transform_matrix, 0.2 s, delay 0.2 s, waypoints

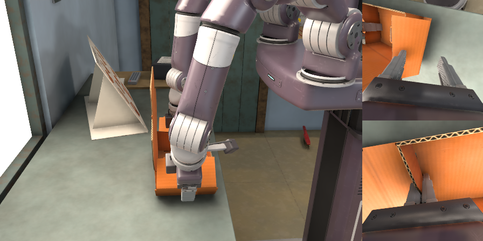R 388 -3 15, -1 0 -100, -2 100 0, 6. L 394 290 95, -1 -55 -83, 0 83 -55, 69. Base. Camera 448 990 574, -6 -90 -42, -100 6 -1
right matrix: -1.000 -0.017 -0.005 0.388 -0.017 1.000 -0.001 -0.003 0.005 -0.001 -1.000 0.015; gripper: 0.006
left matrix: -1.000 0.003 -0.014 0.394 0.010 0.834 -0.552 0.290 0.010 -0.552 -0.834 0.095; gripper: 0.069
base: 0.000 0.000 0.000

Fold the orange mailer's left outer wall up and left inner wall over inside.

right matrix: -1.000 -0.022 -0.011 0.386 -0.022 1.000 -0.013 -0.004 0.012 -0.013 -1.000 0.007; gripper: 0.000
left matrix: -1.000 0.003 -0.017 0.394 0.014 0.729 -0.684 0.244 0.010 -0.684 -0.729 0.081; gripper: 0.084
